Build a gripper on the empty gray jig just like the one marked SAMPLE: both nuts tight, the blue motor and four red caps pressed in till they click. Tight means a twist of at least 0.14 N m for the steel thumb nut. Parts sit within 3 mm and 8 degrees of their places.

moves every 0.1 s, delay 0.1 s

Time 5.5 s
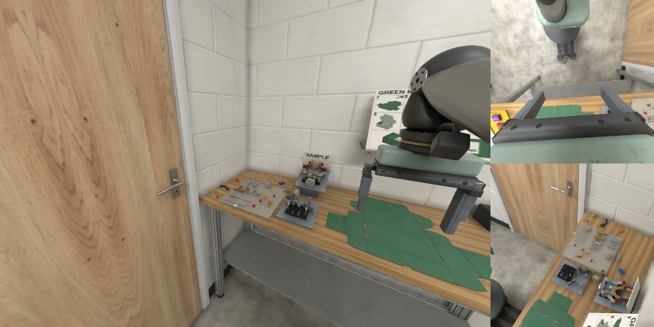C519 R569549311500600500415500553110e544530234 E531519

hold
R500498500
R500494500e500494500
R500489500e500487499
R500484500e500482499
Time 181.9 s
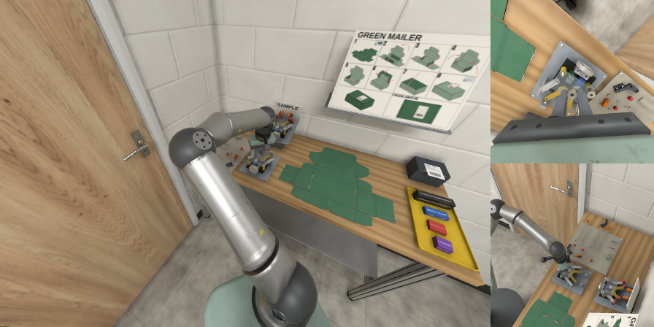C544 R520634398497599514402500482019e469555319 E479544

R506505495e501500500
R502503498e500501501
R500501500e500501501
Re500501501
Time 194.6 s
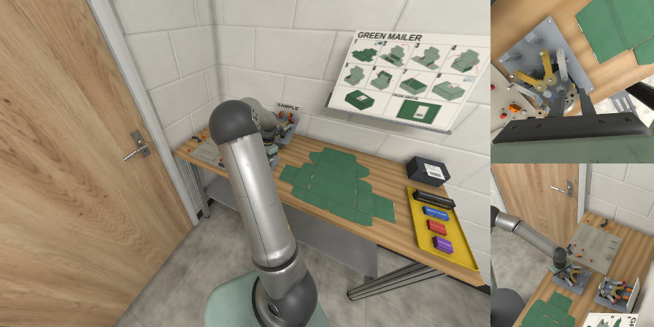C544 R522640395500600500568500426024e494541319 E479544

hold
hold
R500500500500512500500
R500500500500534500500
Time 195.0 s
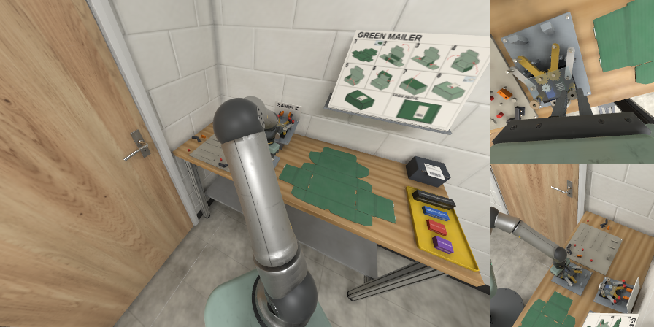C544 R522640395500600500573500431019e494541320 E479544

R500500500500549500500e483509502
R500500500500553500500
R500500500500553500500e480512503
R500501500500553500500
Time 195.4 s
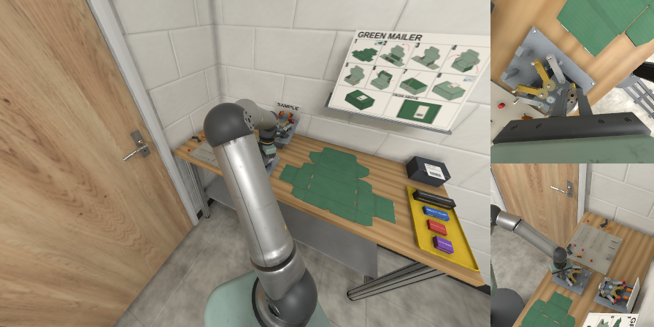C544 R522640395500600500509500400019e486545321 E479544

R500501500500553500500e480513503
R500500500500553500500
R500500500500553499500e481516504
R500500500500553500500
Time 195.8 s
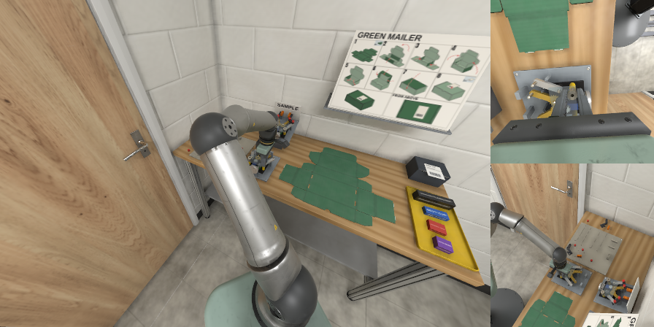C544 R522640395500600500434500425019e478552322 E479544

R500500500500553500500e482518505
R500501500500553500500
R500501500499553500500e484519505
R500501500499553500500
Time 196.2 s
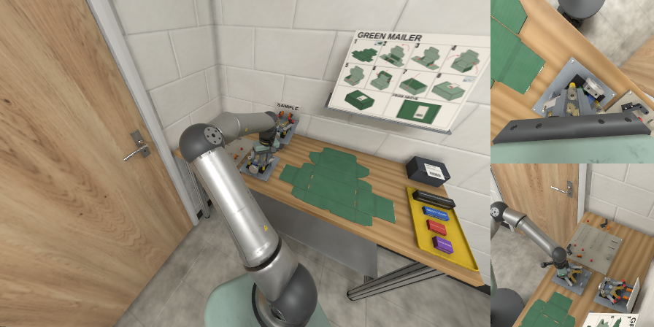C544 R522641395500600500400500495019e471559324 E479544

R500500500500553500500e486519505
R500500500500553500500
R500500500500553500500e489519505
R500501500500553500500
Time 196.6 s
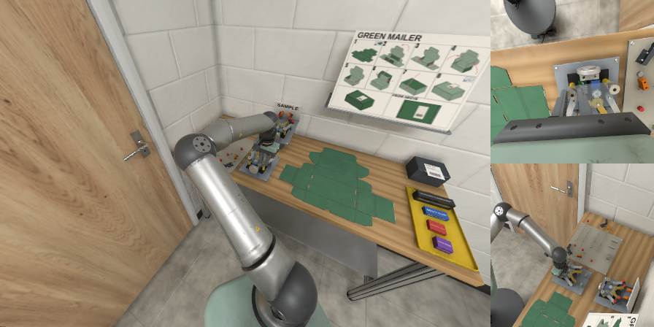C544 R522641395500600500428500569018e465567326 E479544

R500501500500553500500e490519505
R500501500500553500500
R500500500500553500500e492518504
R500500500500553500500
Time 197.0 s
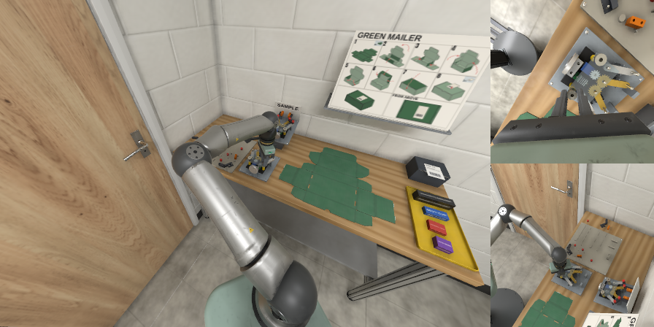C544 R522641395500600500500500600018e462575328 E479544

R500500500500553500500e494518505
R500501500500553500500
R500501500500553500500e495517504
R500501500500553500500
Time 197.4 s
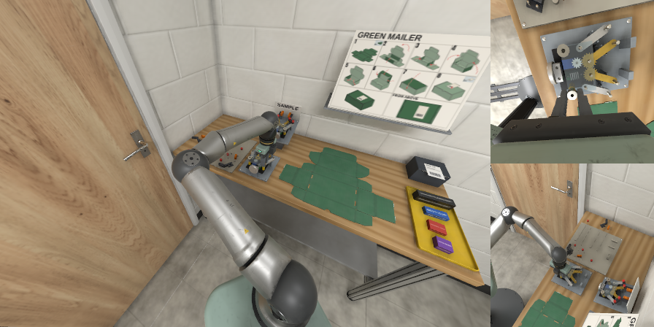C544 R522641395500600500572500569018e459582330 E479544

R500500500499553500500e497515504
R500500500500553500500
R500500500500553500500e498513504
R500501500500553500500e498516505
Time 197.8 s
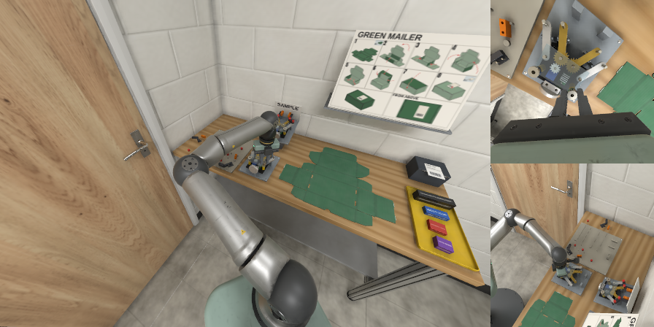C544 R522640395500600500600500495018e458588332 E479544

R500501500500541500500
R500501500500520500500
hold
hold
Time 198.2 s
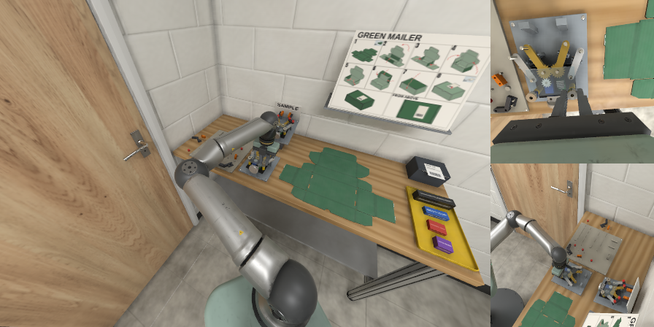C544 R522641395500600500586500449018e458591333 E479544

R500501500500499500510
R500501500500499500508
hold
R500500500500500500500
